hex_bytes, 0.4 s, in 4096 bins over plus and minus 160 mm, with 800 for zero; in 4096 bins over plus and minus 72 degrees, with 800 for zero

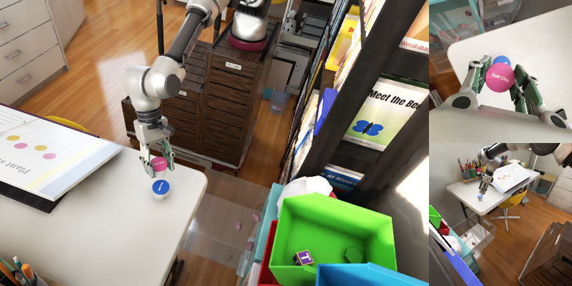R -100 663 516, 17 91 -37, -83 -6 -55, 49. Camera 1492, 7 73 68, 100 -9 0

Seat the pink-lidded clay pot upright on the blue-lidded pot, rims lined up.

8668268578008007FFA87
